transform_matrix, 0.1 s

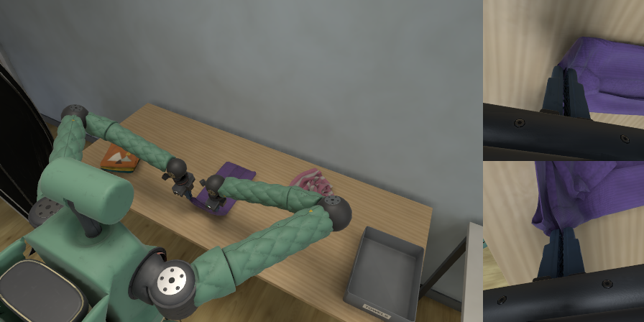R 584 -39 113, 14 12 -98, 99 -1 14, 3. L 581 116 112, 13 -10 -99, 99 0 14, 4. Base. Camera -180 -585 1332, 63 34 -70, 49 -87 1
right matrix: -0.003 0.990 0.139 0.584 0.992 -0.015 0.124 -0.039 0.125 0.138 -0.983 0.113; gripper: 0.003
left matrix: 0.013 0.991 0.135 0.581 0.995 0.000 -0.096 0.116 -0.095 0.136 -0.986 0.112; gripper: 0.004
base: 0.000 0.000 0.000

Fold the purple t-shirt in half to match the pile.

right matrix: -0.009 0.993 0.116 0.593 0.992 -0.006 0.122 -0.040 0.122 0.116 -0.986 0.119; gripper: 0.000
left matrix: 0.012 0.993 0.119 0.590 0.995 0.000 -0.097 0.116 -0.096 0.120 -0.988 0.118; gripper: 0.001
